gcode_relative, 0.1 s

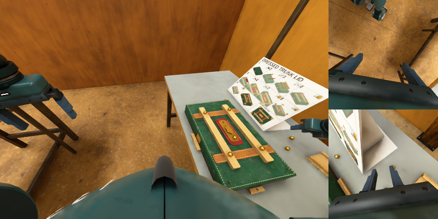R 424 -664 95, 50 -19 -84, -35 -94 1, 35. L 310 331 304, 1 0 -100, -34 94 0, 110. Base. Head 0 45. Camera 111 0 544, 71 0 -71, 0 -100 0

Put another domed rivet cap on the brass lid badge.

T1 G91 G1 X1.8 Y-11.0 Z-11.8 A-0.1 B-0.1 C0.0 S35.0
